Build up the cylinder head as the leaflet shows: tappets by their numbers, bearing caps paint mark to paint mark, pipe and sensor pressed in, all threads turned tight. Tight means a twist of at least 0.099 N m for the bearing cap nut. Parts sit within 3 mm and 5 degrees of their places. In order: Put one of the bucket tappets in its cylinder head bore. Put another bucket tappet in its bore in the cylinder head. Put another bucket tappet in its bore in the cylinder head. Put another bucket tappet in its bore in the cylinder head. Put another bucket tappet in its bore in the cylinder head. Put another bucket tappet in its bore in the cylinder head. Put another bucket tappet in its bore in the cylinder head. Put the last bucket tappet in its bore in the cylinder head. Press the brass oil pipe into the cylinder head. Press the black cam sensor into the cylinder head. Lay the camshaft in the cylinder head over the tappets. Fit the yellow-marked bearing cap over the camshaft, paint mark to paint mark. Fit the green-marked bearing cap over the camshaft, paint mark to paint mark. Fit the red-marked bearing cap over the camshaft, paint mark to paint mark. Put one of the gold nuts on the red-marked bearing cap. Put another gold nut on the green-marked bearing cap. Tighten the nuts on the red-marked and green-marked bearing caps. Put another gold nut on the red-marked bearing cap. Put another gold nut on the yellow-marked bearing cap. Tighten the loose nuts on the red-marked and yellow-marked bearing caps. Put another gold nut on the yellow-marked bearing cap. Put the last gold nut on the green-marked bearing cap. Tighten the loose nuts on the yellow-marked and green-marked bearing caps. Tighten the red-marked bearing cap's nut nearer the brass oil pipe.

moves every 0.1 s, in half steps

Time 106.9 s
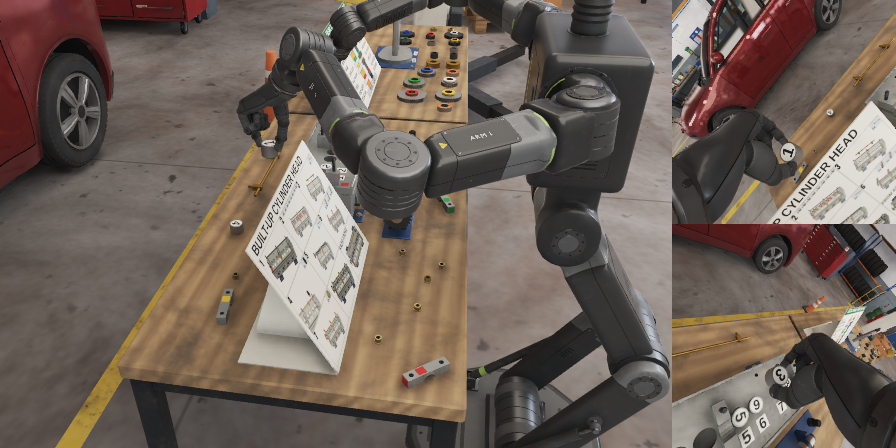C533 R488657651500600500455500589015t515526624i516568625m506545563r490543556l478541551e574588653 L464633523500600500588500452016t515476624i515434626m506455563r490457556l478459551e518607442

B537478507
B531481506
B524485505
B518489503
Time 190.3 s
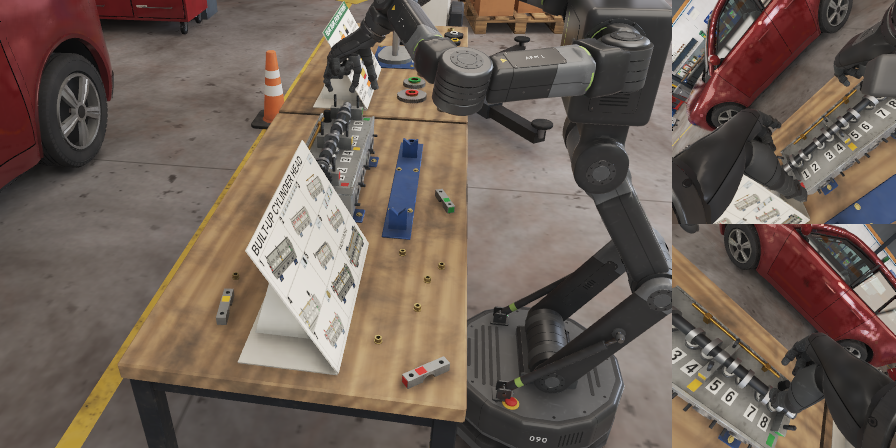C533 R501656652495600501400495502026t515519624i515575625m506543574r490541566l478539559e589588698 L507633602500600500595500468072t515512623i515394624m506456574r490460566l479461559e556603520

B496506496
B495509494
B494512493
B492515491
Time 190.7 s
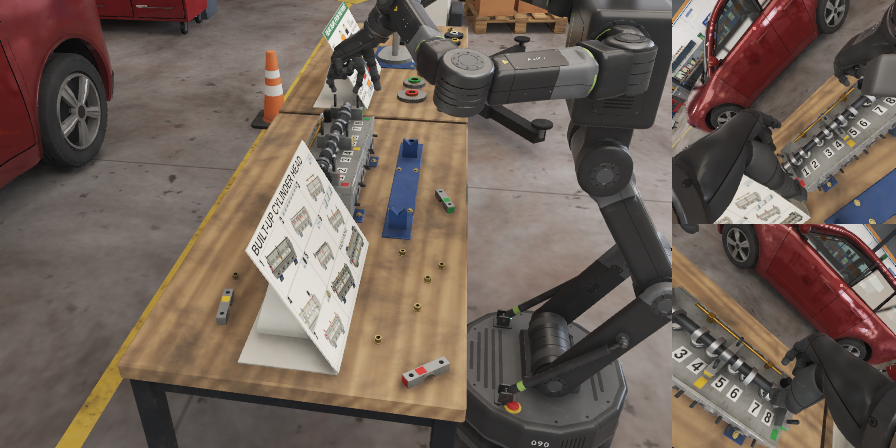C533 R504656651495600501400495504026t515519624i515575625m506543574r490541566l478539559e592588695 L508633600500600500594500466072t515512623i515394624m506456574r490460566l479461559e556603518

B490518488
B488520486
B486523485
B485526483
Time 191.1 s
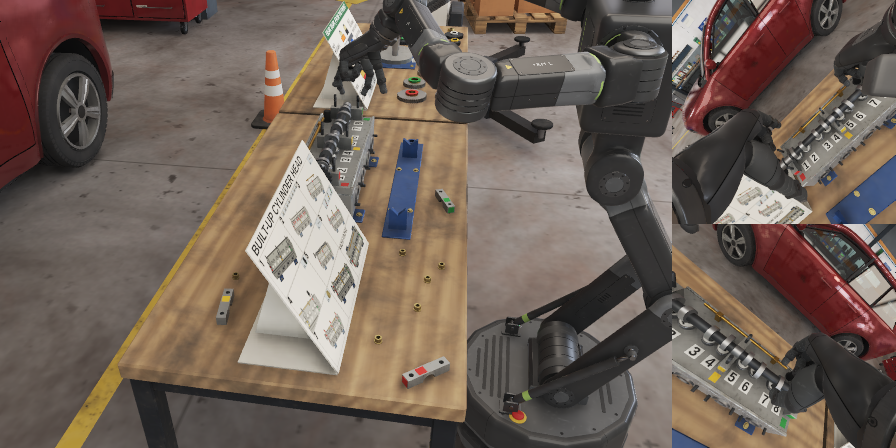C533 R510656646495600501400495509026t515519624i515575625m506543574r490541566l478539559e600588688 L512633596500600500592500462072t515512623i515394624m506456574r490460566l479461559e557603512

B484529481
B482532479
B481535478
B479537476
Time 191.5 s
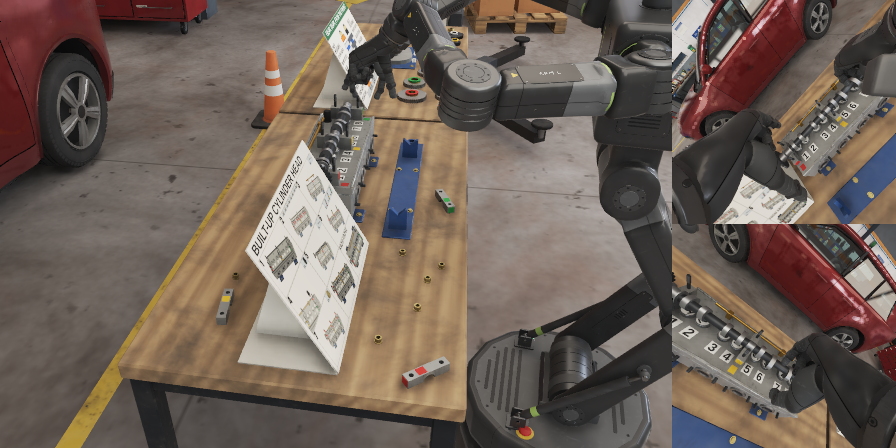C533 R519656639495600501401495515026t515519624i515575625m506543574r490541566l478539559e610588676 L518633589500600500590500456072t515512623i515394624m506456574r490460566l479461559e556603503

B478539475
B477543473
B476545471
B474547469
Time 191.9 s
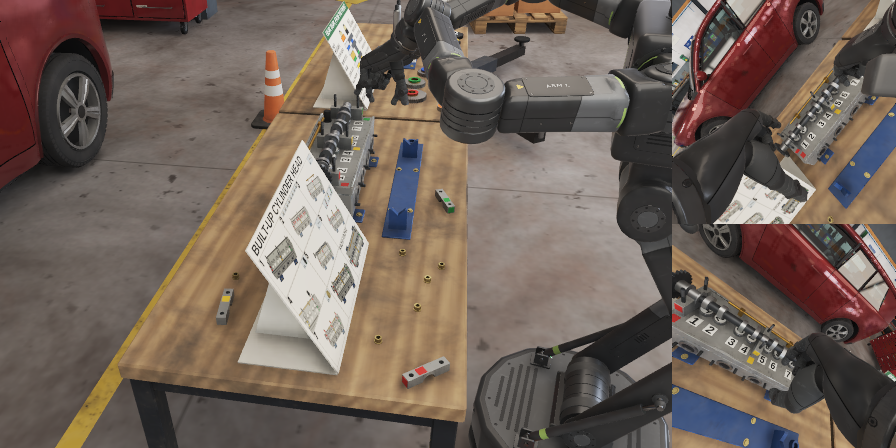C533 R529656630495600502403495523026t515519624i515575625m506543574r490541566l478539559e623588659 L524633579500600500586500448072t515512623i515394624m506456574r490460566l479461559e555603491

B473549469
B472551467
B471552466
B470554465
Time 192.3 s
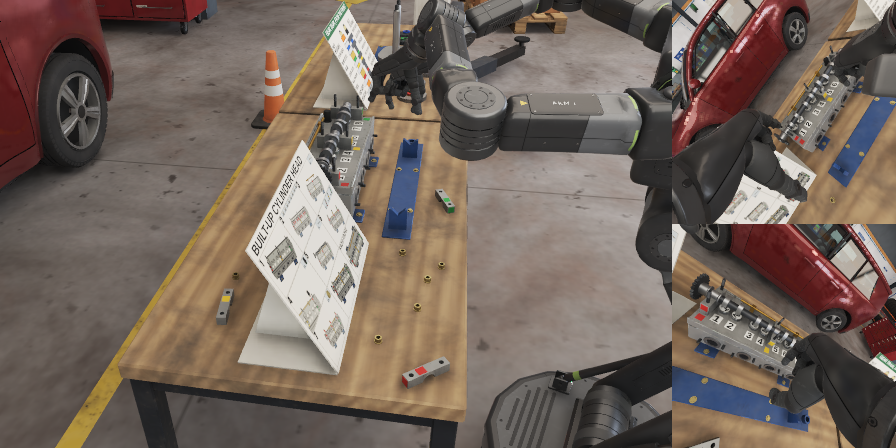C533 R541656617496600502406495533026t515519624i515575625m506543574r490541566l478539559e637588637 L531633567500600500580500440072t515512623i515394624m506456574r490460566l479461559e553603476

B470556464
B469559463
B468560462
B467560461
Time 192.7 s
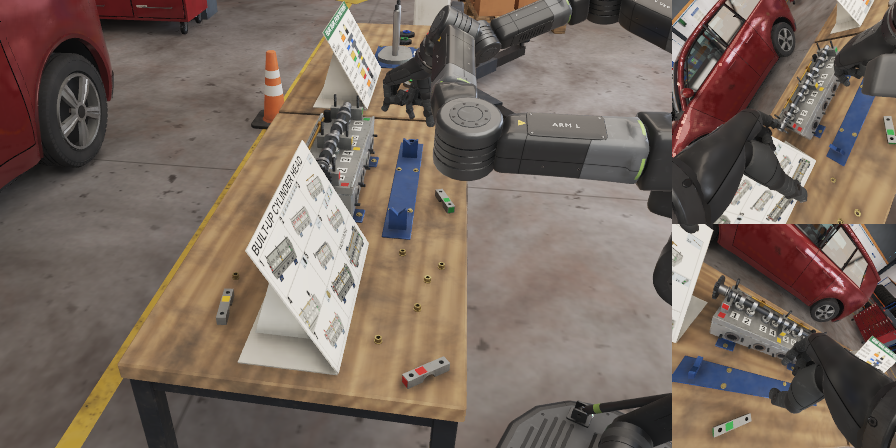C533 R552656601496600503410495544026t515519624i515575625m506543574r490541566l478539559e650588610 L536633553500600500573500431072t515512623i515394624m506456574r490460566l479461559e548603460

B466562460
B466564459
B466564459
B466565459
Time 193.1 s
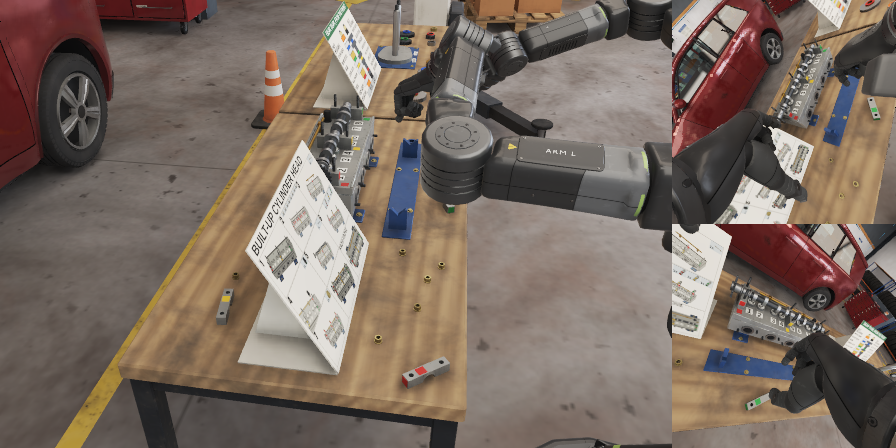C533 R563656582496600503416495555026t515519624i515575625m506543574r490541566l478539559e661588579 L541633536500600500563500423072t515512623i515394624m506456574r490460566l479461559e541603443

B465566458
B465566458
B464566458
B464566457
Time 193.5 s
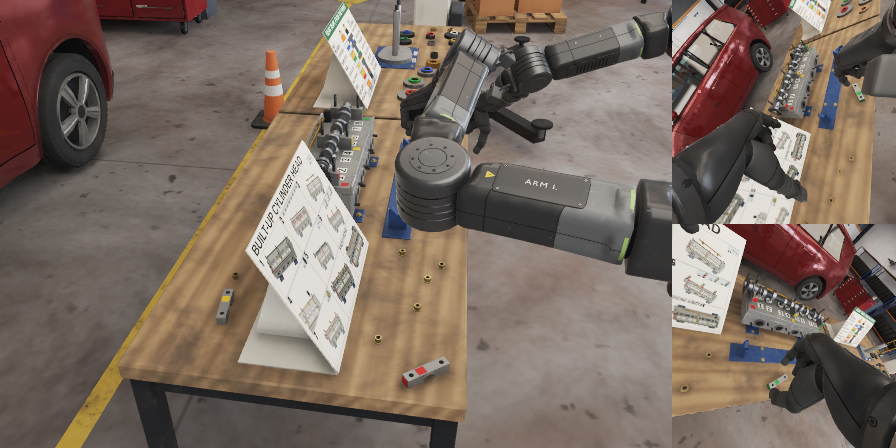C533 R571656561497600504424495565026t515519624i515575625m506543574r490541566l478539559e667588546 L543633519500600500553500415072t515512623i515394624m506456574r490460566l479461559e531603427

B465567457
B465567458
B465566458
B464567457
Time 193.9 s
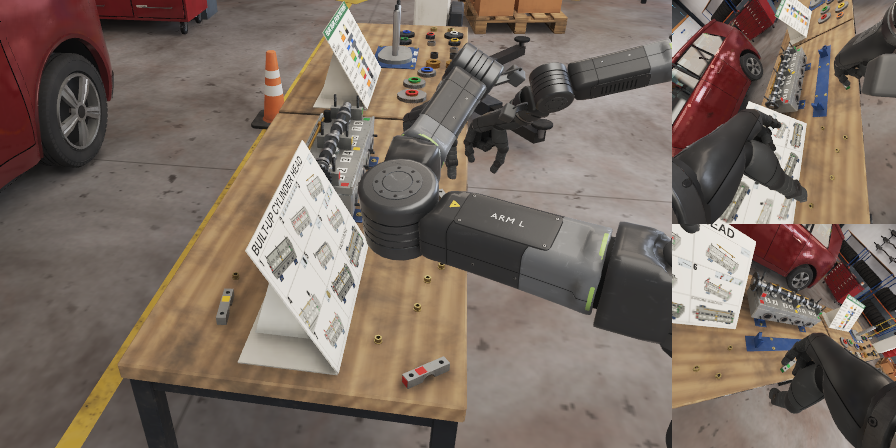C533 R575656543497600504432495573026t515519624i515575625m506543574r490541566l478539559e670588512 L543633504500600500543500410072t515512623i515394624m506456574r490460566l479461559e519603412

B464567457
B465565458
L500496497 B465565458
B466564459
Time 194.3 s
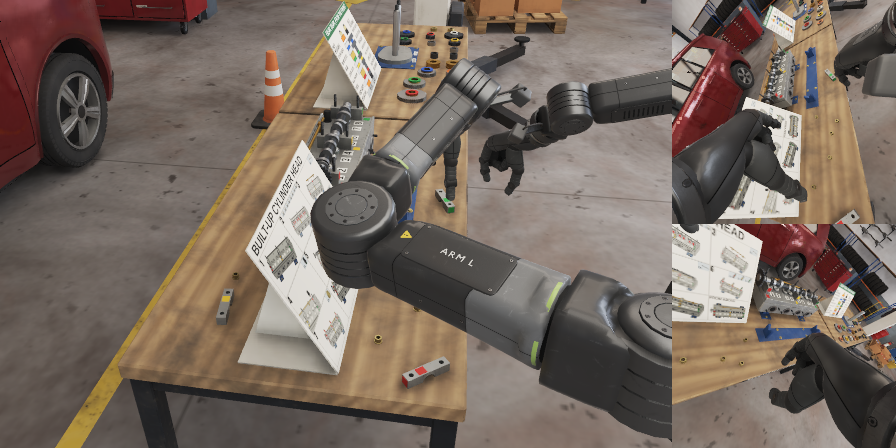C533 R579656518498600504444495582026t515519624i515575625m506543574r490541566l478539559e668588478 L541633484500600500529500404072t515512623i515394624m506456574r490460566l479461559e506603398

B467563460
B467562460
B467561461
B468559463
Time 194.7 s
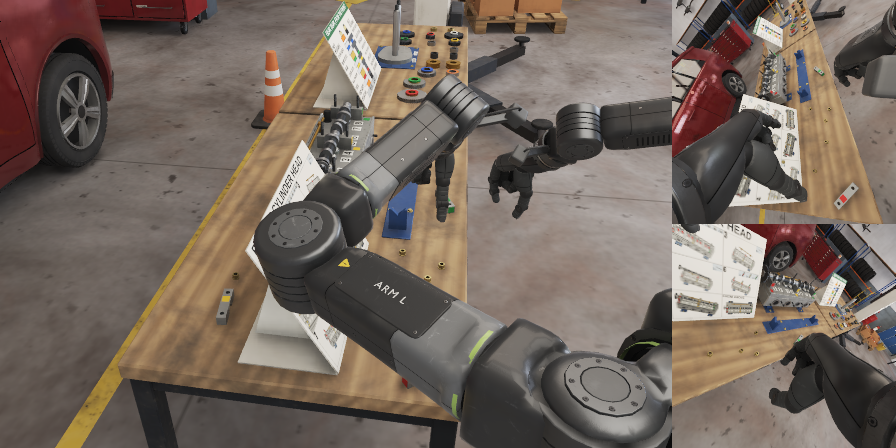C533 R578656498498600505454495589026t515519624i515575625m506543574r490541566l478539559e662588447 L537633469500600500517500402072t515512623i515394624m506456574r490460566l479461559e492603388

B469558463
B470555464
B470554465
B472552467
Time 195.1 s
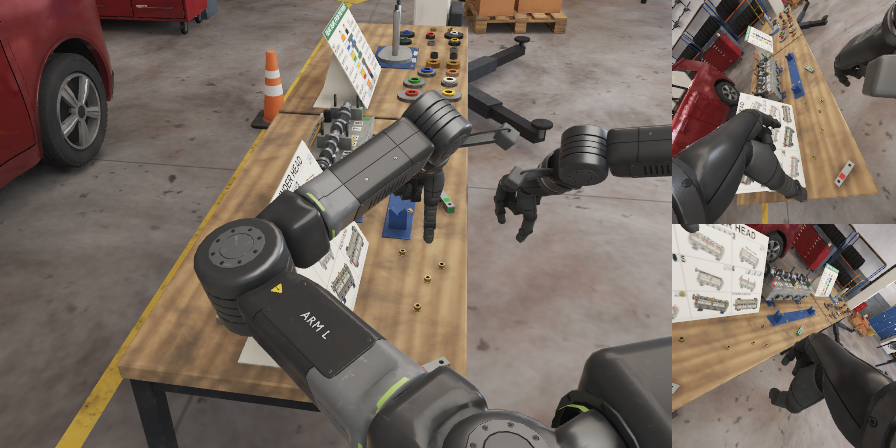C533 R576656479499600505464495593026t515519624i515575625m506543574r490541566l478539559e654588419 L531633455500600500507500400072t515512623i515394624m506456574r490460566l479461559e478603379

B473550468
B474548469
B475546470
B476543472
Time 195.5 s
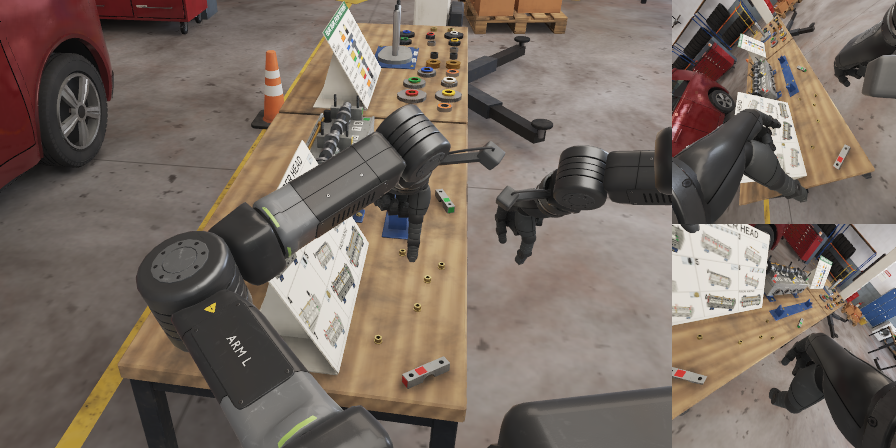C533 R572656464499600505473495596026t515519624i515575625m506543574r490541566l478539559e644588397 L526633444500600500497500400072t515512623i515394624m506456574r490460566l479461559e465603373

B477541474
B478539475
B480536477
B481534478
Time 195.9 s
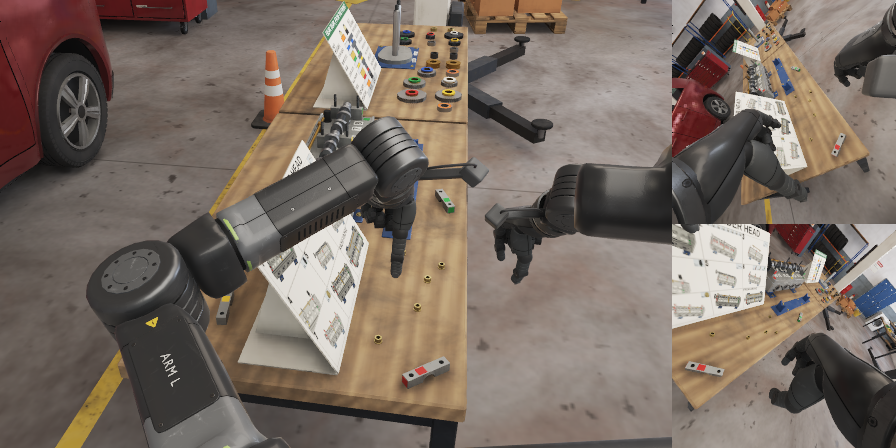C533 R568656452500600505480495598026t515519624i515575625m506543574r490541566l478539559e635588379 L520633435500600500490500401072t515512623i515394624m506456574r490460566l479461559e454603369

B483531480
B485528482
B486525484
B487522485
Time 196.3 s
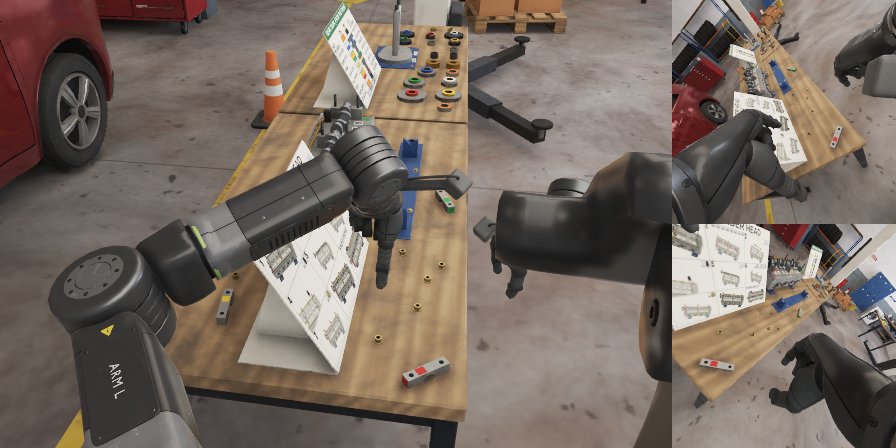C533 R565656444500600505485495599026t515519624i515575625m506543574r490541566l478539559e627588366 L516633430500600500485500401072t515512623i515394624m506456574r490460566l479461559e446603367

B489519487
B491517489
B492514491
B494510493
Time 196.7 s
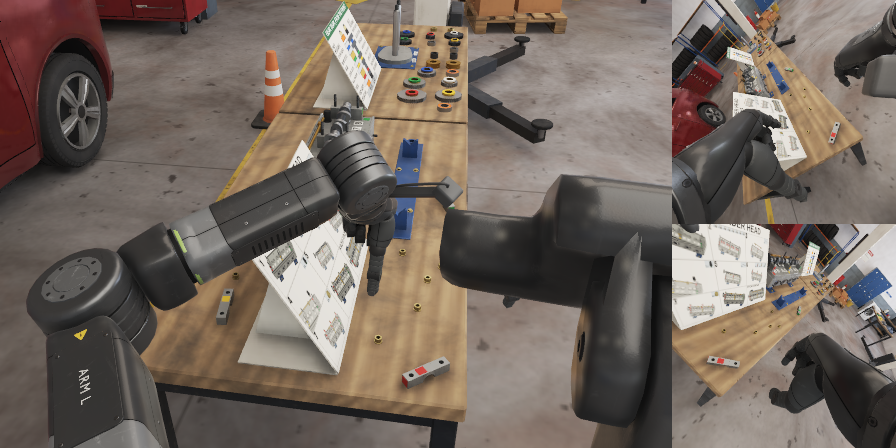C533 R563656439500600505488495599026t515519624i515575625m506543574r490541566l478539559e622588359 L514633426500600500481500402072t515512623i515394624m506456574r490460566l479461559e441603366

R501498498 B496507496
B497505497
hold
B504503499
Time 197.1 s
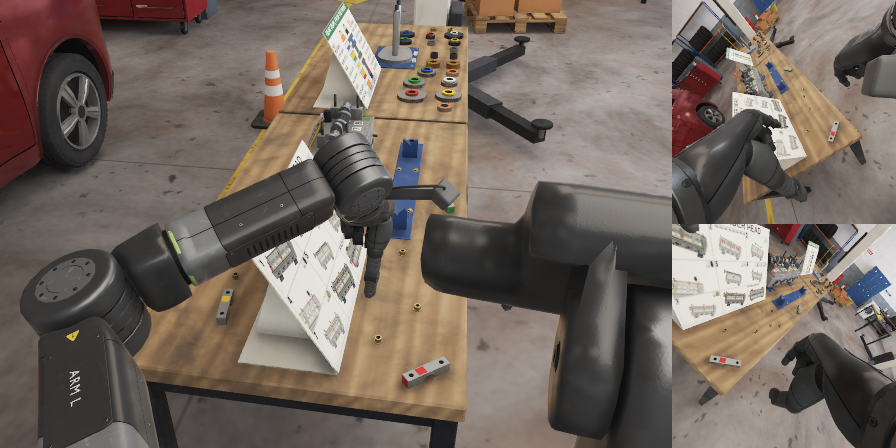C533 R562656437500600505489495599026t515519624i515575625m506543574r490541566l478539559e620588357 L513633426500600500481500402072t515512623i515394624m506456574r490460566l479461559e440603366

B510506499
B516511497
B523517495
B529521494
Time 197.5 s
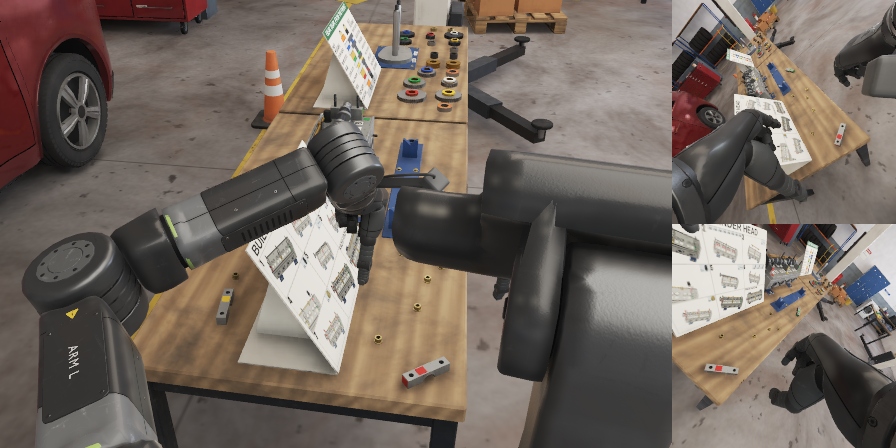C533 R559656445500600505490495599026t515519624i515575625m506543574r490541566l478539559e616588363 L510633434500600501479501402072t515512623i515394624m506456574r490460566l479461559e436603373

B535525493
B540529492
B544532491
B547533490
